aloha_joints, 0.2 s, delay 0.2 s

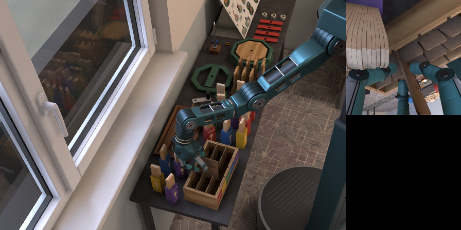R joints -71 57 41 5 -81 -162, 207 532 117, -38 -27 -89, -46 -77 43, 26, tips 0 -21 152, 18 10 153, -19 11 152. Torso joints 656. Base. Camera -586 1179 1527, 56 -39 -73, -64 -76 -9
[-1.244, 0.986, 0.719, 0.088, -1.419, -2.826, 0.17, 0.000, -0.021, 0.152, 0.018, 0.010, 0.153, -0.019, 0.011, 0.152, 0.656, 0.000, 0.000, 0.000]

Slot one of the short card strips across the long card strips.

[-1.248, 0.971, 0.748, 0.087, -1.422, -2.835, 0.08, 0.000, -0.014, 0.152, 0.011, 0.006, 0.152, -0.013, 0.008, 0.152, 0.656, 0.000, 0.000, 0.000]
